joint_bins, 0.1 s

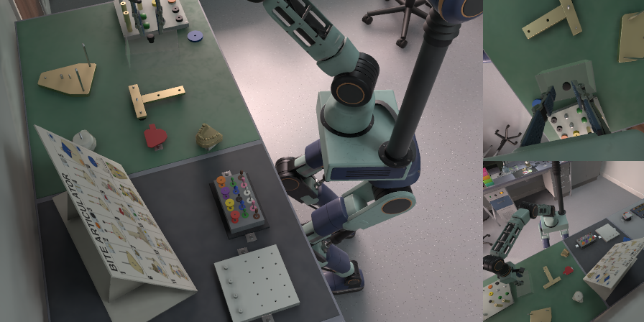R joints 22 43 -8 52 5 86 -125, 588 -269 127, -1 0 -100, 99 13 -1, 42. Torso joints 238. Base. Camera 325 976 1138, 0 -60 -80, -100 1 -1

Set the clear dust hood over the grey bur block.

129 128 129 128 129 127 127 77 128 128 128 128
